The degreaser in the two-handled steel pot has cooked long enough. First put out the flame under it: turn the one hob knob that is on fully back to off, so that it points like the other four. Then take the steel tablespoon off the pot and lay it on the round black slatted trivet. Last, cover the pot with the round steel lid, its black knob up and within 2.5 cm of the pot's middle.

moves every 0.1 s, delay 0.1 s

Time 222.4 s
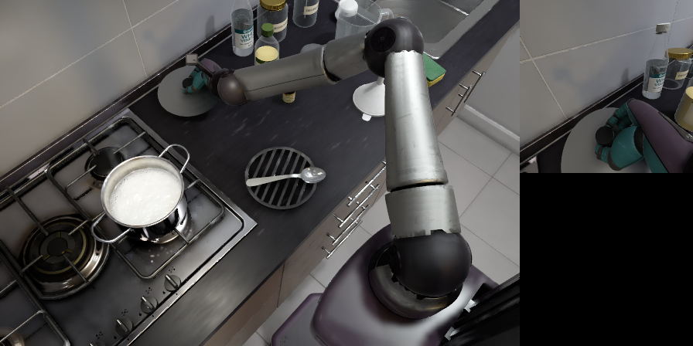C559 R455710447432573511517500599011t515528624i515563625m507545563r490542556l478542551e559627391

R497461476500497500500e505470488
R495448468500496500500e505458482
R493443459499495500500e505454477
R491446450499493500500
R490454441499491500500
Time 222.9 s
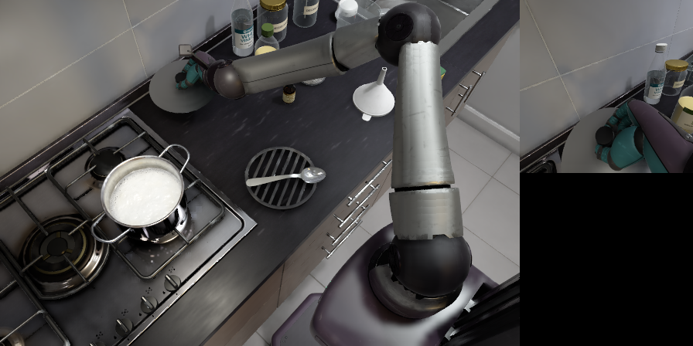C559 R453691434432573507511501599011t515528624i515563625m507545563r490542556l478542551e561611383

R489468434499489500500
R488479429498487501500
R488489426498486501500e501486489
R487494425498486501500e499491493
R488497424498486501500e495495496
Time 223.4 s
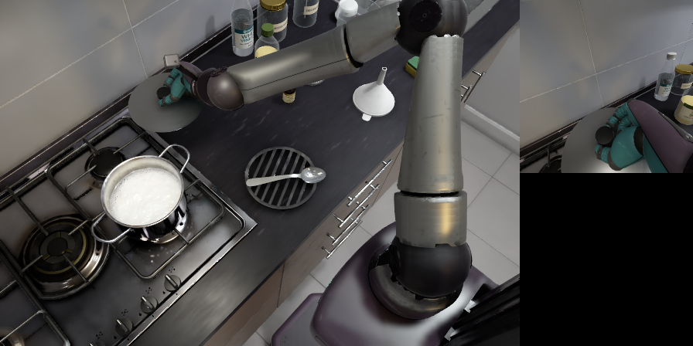C559 R447682407431572495496503600011t515528624i515563625m507545563r490542556l478542551e562601376

R487499425498486501500e491496496
R488503426498487501500e488502500
R488508431499488502500
R491512442498491503500
R493515455498493504500
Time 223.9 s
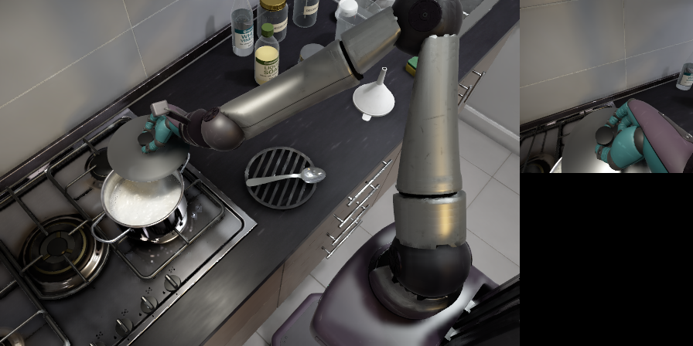C559 R441684374432571480476504597011t515528624i515563625m507545563r490542556l478542551e557602377

R495517467498495504500
R496517474498496504500
R498514482
R499511488499499503500
R501506494
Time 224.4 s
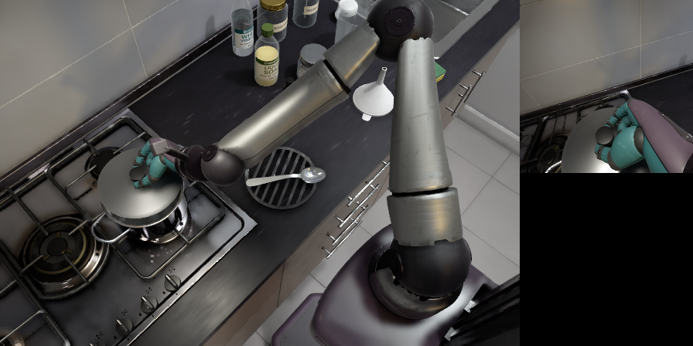C559 R439690364430567475471505596011t515528624i515563625m507545563r490542556l478542551e553611382

hold
hold
hold
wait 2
Rt503517495r500501499
hold
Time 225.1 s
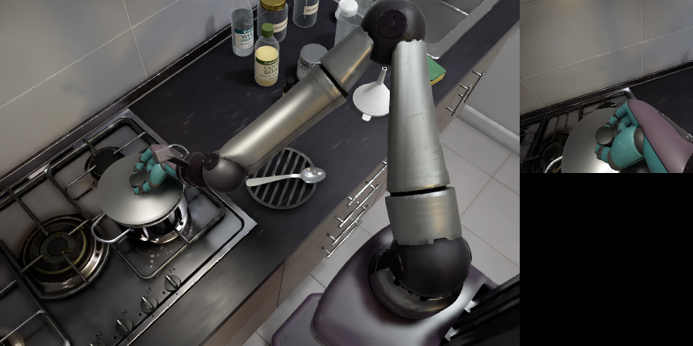C559 R439692363429566475471505596011t515528624i515563625m507545563r490542556l478542551e552612383

hold
R501501500
R501503501
R502505501
R503504501
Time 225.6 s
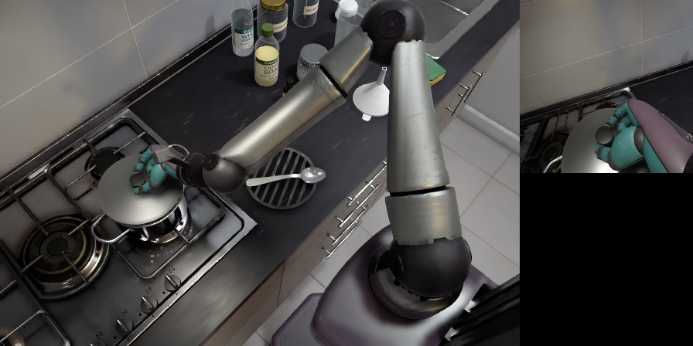C559 R439693363429566475471505596011t515528624i515564625m507545563r490543556l478542551e552613383

R505503501
R506501501
R504501500501500498500
R501502500501500496500
R500502500502500495500
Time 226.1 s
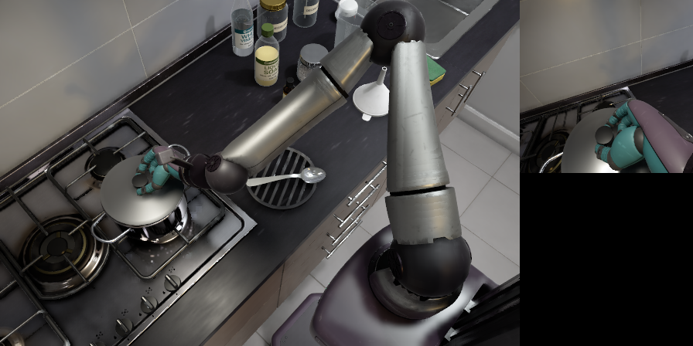C559 R439694363431568475471505596011t515528624i515563625m507545563r490543556l478542551e552613383

R500502500502500495500
hold
hold
hold
hold
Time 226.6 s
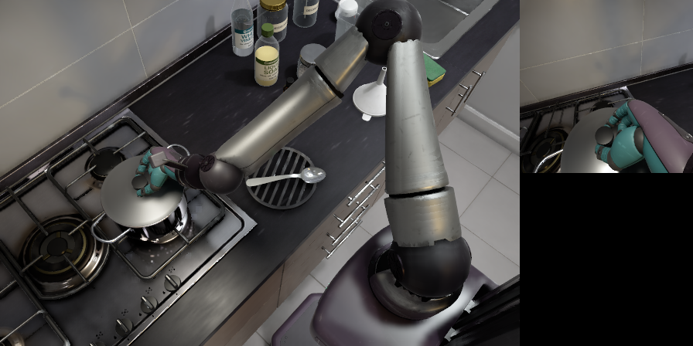C559 R439695363433571477471505596013t515526624i516563625m507545563r490543556l478542551e550610381

Rt502509498i501493498
R502499500t500501500i500500501
R502496500t500498500i500502500e503499500
R503492500t500497500i500505500e505495498
R505484501t500491500i499511500m500499503r500499502l500499501e509488494
R509476502t501477499i500526500m500499506r500498506l501497503e515479489
R518467506t501473499i500530499m499500506r500499504l500499504e527469482
R527460509t500484499i500517499m499500506r500499503l500499503e540461474
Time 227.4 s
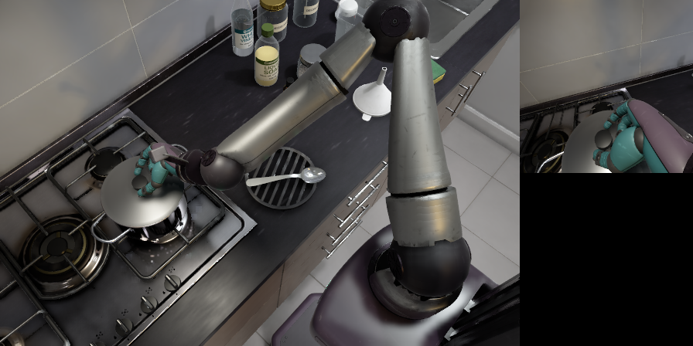C559 R441689364433571477471505596039t515509624i515584626m507544567r490541559l478540553e555604378

R538454514t500496500i500504500m500500505r500499505l500499506e552455464
R545453516e558452453
R545456515i500498501m500500502r500500504e555454446
R541462514l501500501e545459442
R531471510e530469449
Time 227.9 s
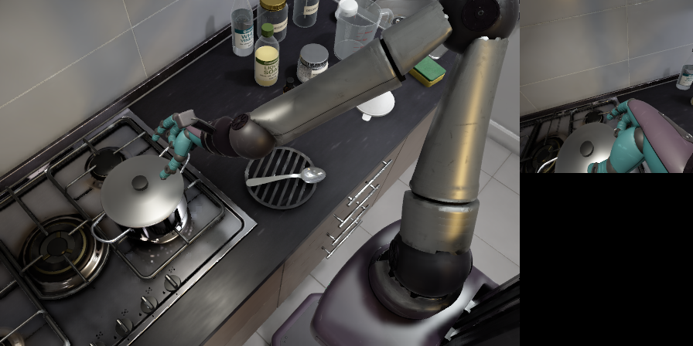C559 R457671370433571477472505596054t515500624i515594626m506544574r490540565l478539559e576585359

R522480507e518478460
R512489503e509488476
Re503495488
hold
hold
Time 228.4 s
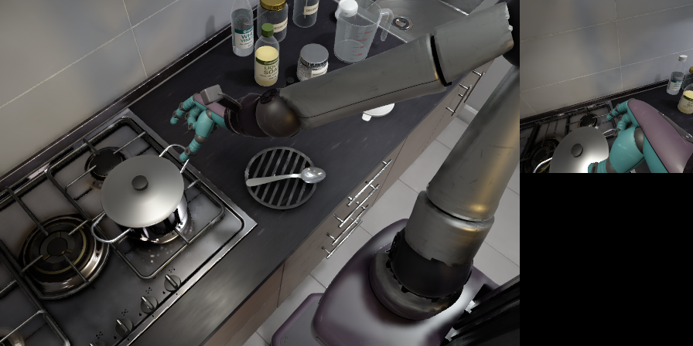C559 R464665372433571476471505596053t515500624i515593626m506544574r490540566l479539559e581580348

hold
hold
R501499500
hold
hold
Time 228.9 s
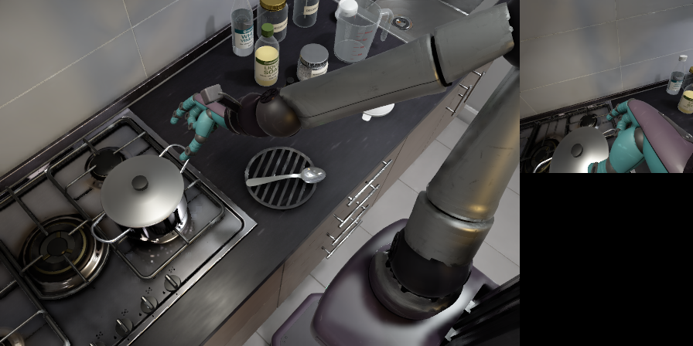C559 R464665372433571476471505596053t515500624i515593626m506544574r490540566l479539559e581580348

hold
hold
hold
hold
hold
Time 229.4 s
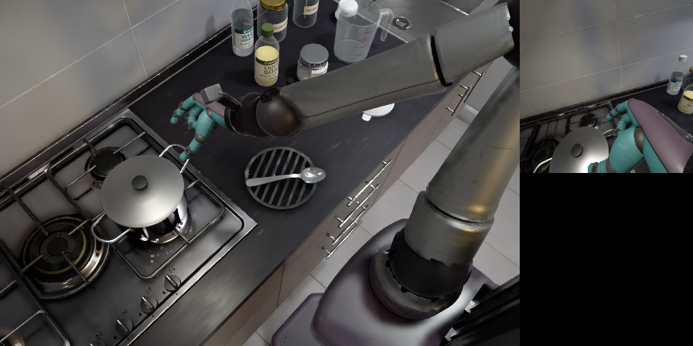C559 R464665372433571476471505596053t515500624i515593626m506544574r490540566l479539559e581580348

done
